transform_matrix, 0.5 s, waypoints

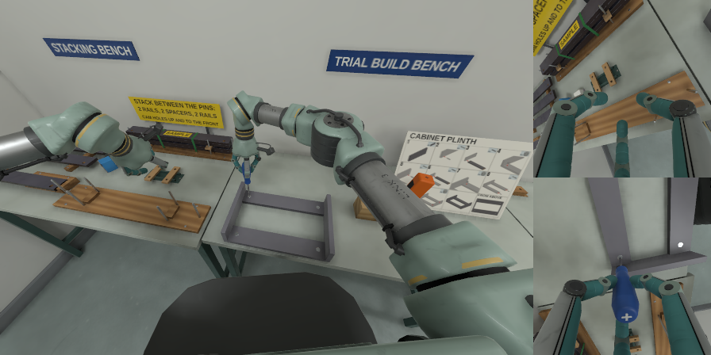R 597 35 162, -5 2 -100, -55 83 5, 21, tips 0 -16 145, 15 11 145, -18 10 145. L 564 332 248, 54 8 -84, -22 -95 -23, 48, tips 0 31 146, 28 -16 147, -28 -16 146. Base. Camera 108 -3 623, 70 -5 -71, -7 -100 0
right matrix: -0.833 -0.551 -0.053 0.597 -0.553 0.833 0.025 0.035 0.031 0.050 -0.998 0.162; gripper: 0.021; thumb: 0.000 -0.016 0.145; index: 0.015 0.011 0.145; middle: -0.018 0.010 0.145
left matrix: 0.811 -0.217 0.543 0.564 -0.305 -0.949 0.076 0.332 0.499 -0.227 -0.836 0.248; gripper: 0.048; thumb: 0.000 0.031 0.146; index: 0.028 -0.016 0.147; middle: -0.028 -0.016 0.146
base: 0.000 0.000 0.000

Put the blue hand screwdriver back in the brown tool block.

right matrix: -0.656 -0.750 -0.084 0.594 -0.754 0.656 0.028 -0.005 0.034 0.082 -0.996 0.192; gripper: 0.007; thumb: -0.001 -0.004 0.140; index: -0.005 0.000 0.132; middle: 0.006 0.002 0.132
left matrix: 0.812 -0.217 0.542 0.564 -0.304 -0.950 0.075 0.332 0.498 -0.226 -0.837 0.249; gripper: 0.047; thumb: 0.000 0.032 0.146; index: 0.028 -0.016 0.146
